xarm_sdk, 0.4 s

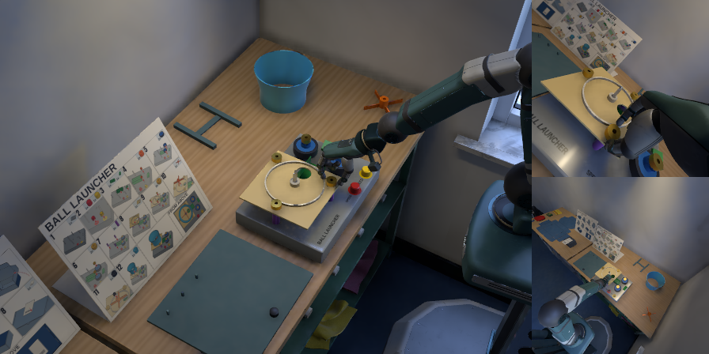R 516 76 975, 6 10 -99, 100 0 6, 18, tips 15 24 125, 15 70 126, 6 44 74. Base. Camera 190 1210 2249, 28 -62 -74, -91 -42 0
arm.set_servo_cartesian([516.2, 75.6, 974.7, 176.6, -5.5, 90.6])
arm.set_gripper_position(163)
arm.move_thumb(15.0, 23.5, 124.7)
arm.move_index(15.4, 70.3, 125.7)
arm.move_middle(6.4, 43.6, 74.2)
base.move(0.0, 0.0, 0.0)

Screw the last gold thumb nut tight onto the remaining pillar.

arm.set_servo_cartesian([516.0, 75.2, 972.8, 173.5, -11.8, 84.2])
arm.set_gripper_position(164)
arm.move_thumb(15.1, 23.4, 124.7)
arm.move_index(15.4, 70.4, 125.6)
arm.move_middle(6.3, 43.6, 74.3)
